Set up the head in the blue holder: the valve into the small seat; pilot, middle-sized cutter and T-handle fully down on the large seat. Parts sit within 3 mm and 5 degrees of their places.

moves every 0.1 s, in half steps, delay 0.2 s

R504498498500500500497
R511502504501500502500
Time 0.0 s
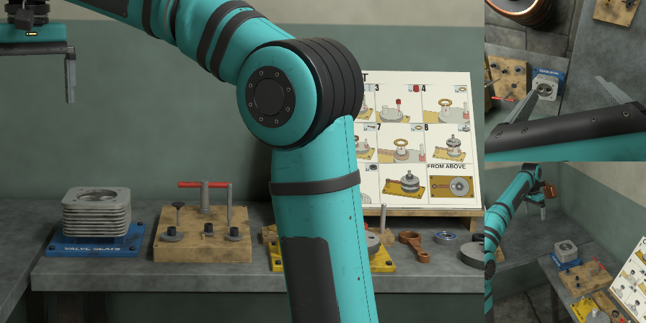C515 R420554535500600500410500456110

R523508512503498503490
R546520525510496507500
R571532543516492511490
R592544555521490513500
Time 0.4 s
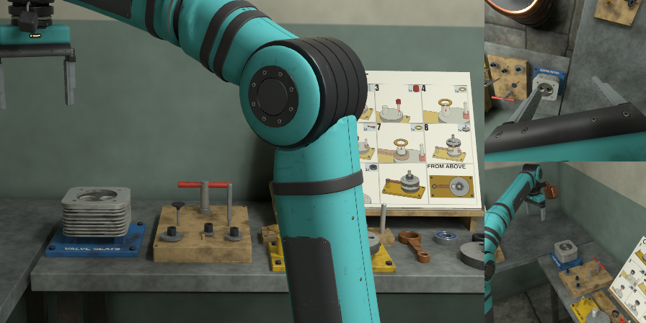C515 R423556537499600502410500455098

R603550564522490514490
R606552567524490514500
R609552568524490514489
R609552568526488515500
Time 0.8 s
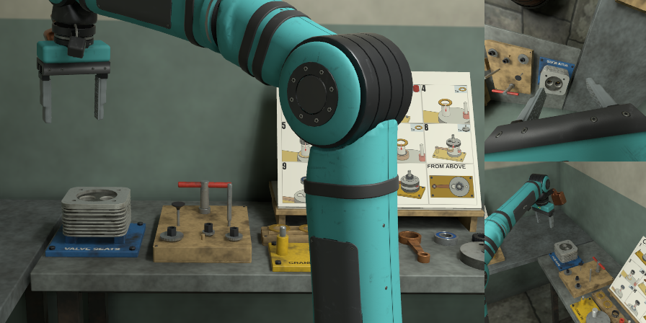C515 R439564547491599513413498450078

R607554569527488516485
R602558568530488518500
R598560568533486520494
R593564566532486519500
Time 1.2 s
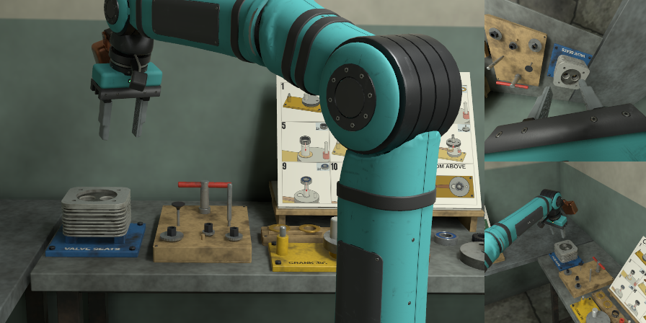C515 R456574559480595526417498444052

R587566564527488516500
R575576561520492511500
R562588560512496508500
R542584549508498503500
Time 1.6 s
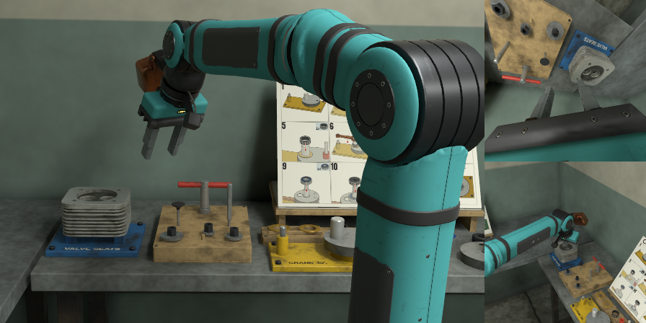C515 R471585570469587538422499438046

R522566534505500502500
R507540516
R502520505503500501500
R501508502
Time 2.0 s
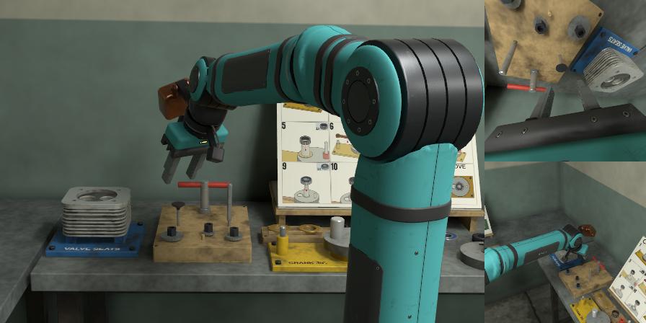C515 R476598577467585541422500437046

hold
hold
hold
hold
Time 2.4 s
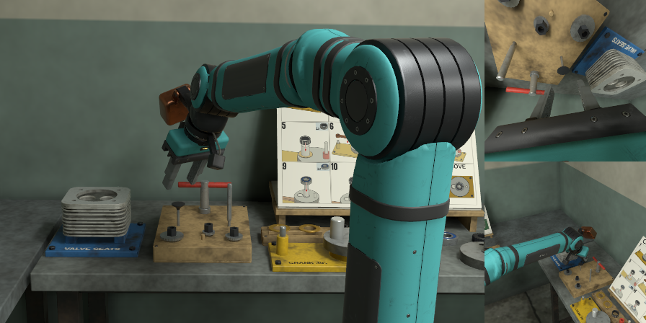C515 R476599577466585541422500437046

hold
hold
R501496497
hold
hold
R501496497
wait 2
R501500497500500500497
R498508501
R497518503500500500497
R493532505
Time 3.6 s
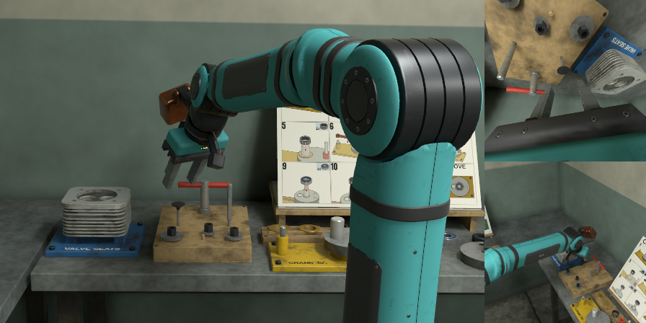C515 R476599577466585541422500437043

R493542505
R495542504
R499534503
R500522500
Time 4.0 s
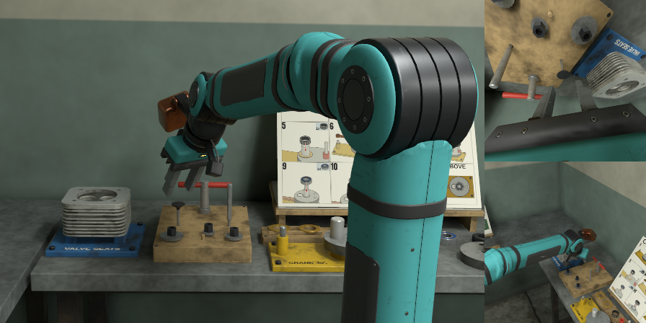C515 R475605578466585541422500437040

R501512497
hold
hold
hold
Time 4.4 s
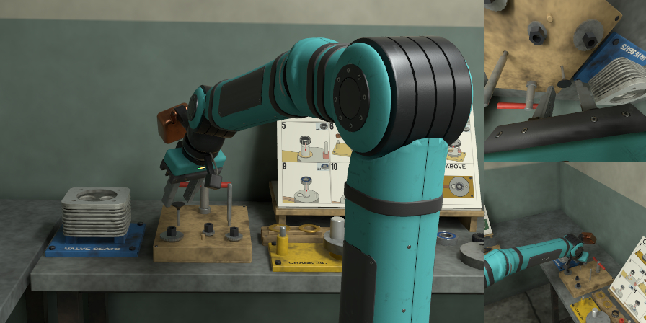C515 R475609578466585541422500437040

R500498500502500499482
hold
hold
R501498497
hold
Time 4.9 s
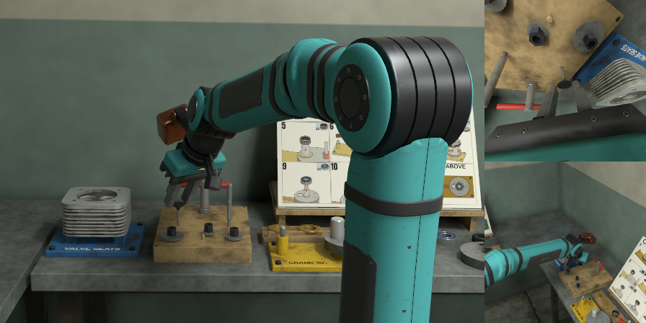C515 R475609579467585542422501437026

hold
R501482497
R502464499
R502436499
R499414498500498500500
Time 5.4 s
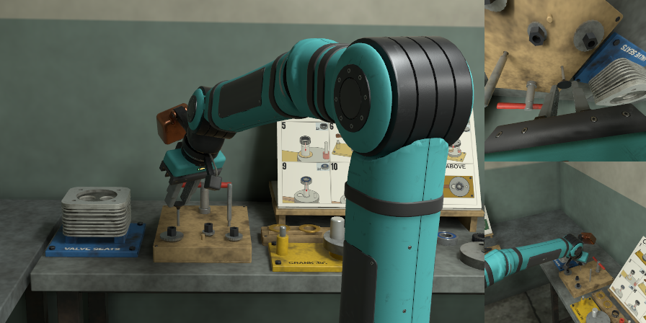C515 R475607578467585542422501437026

R492396497500486500500
R482384495500474500500
R466390493500464500500
R449404490498460501500
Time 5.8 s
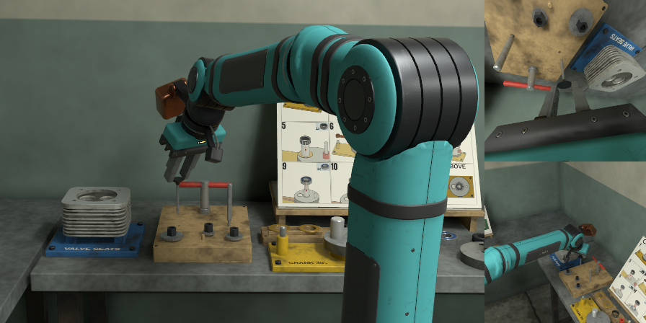C515 R474591578464585540427501432026

R440428487498456501500
R434448485498454501500
R427466484501452502500
R418476484501452502500
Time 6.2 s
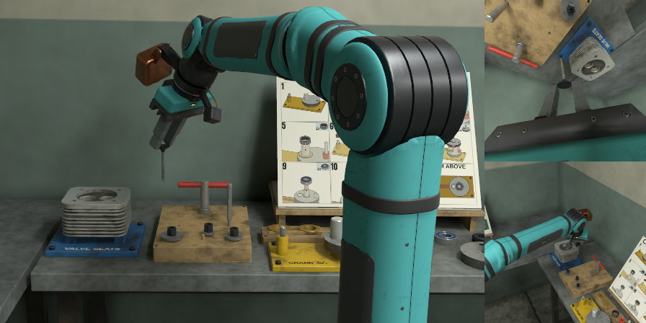C515 R465578577456585529445501416026

R418486484501452502500
R423494484498454501500
R428508486498456501500
R433524486498458501500
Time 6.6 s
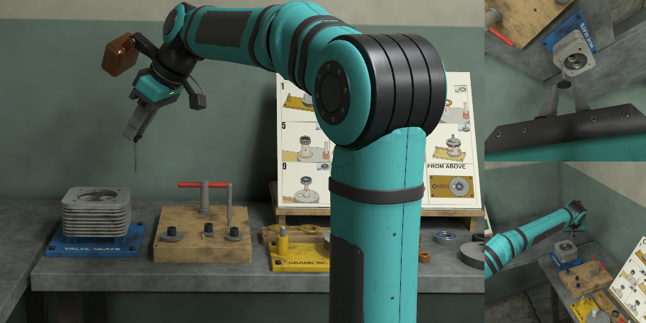C515 R451575574450585516471501404026

R447546489499464503500
R463564490499470503500
R482564493500480500500
R494552496500490500500
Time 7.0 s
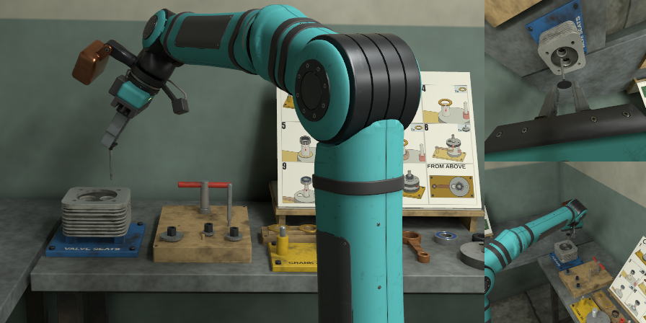C515 R441582573447585504493500400026

R500530496
hold
R502502499
hold
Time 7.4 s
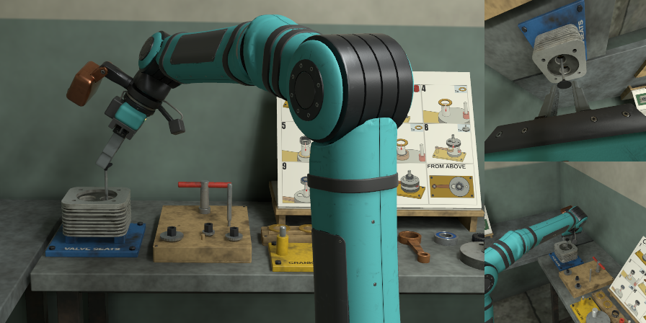C515 R440589572447585502497500400026

hold
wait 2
R502502499
R502506499
R502510499
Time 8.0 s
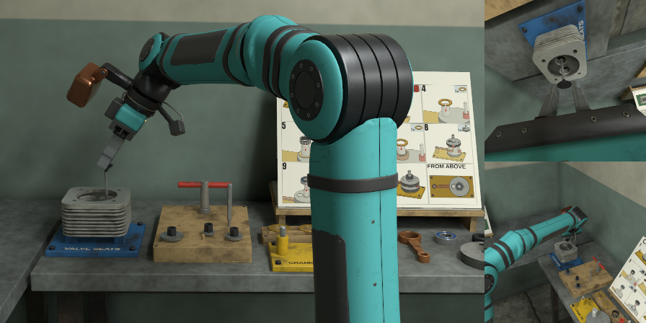C515 R440589572447585502497500400026

R502512499
R501512497
R501512497
R499512498
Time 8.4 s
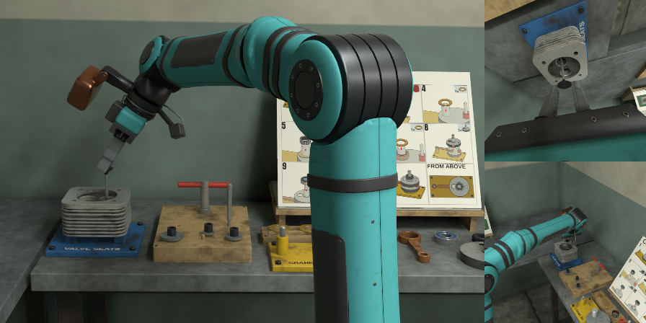C515 R440591572447585502497500400026

R500512500
R502512499
R502512499
R501510497
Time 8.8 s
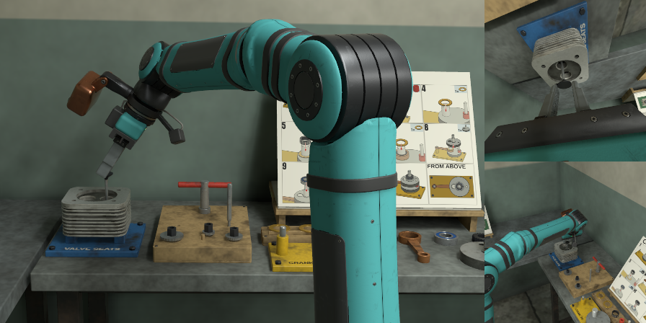C515 R440594572447585502497500400026

R501512497
R501512497
R502512499
R502512499
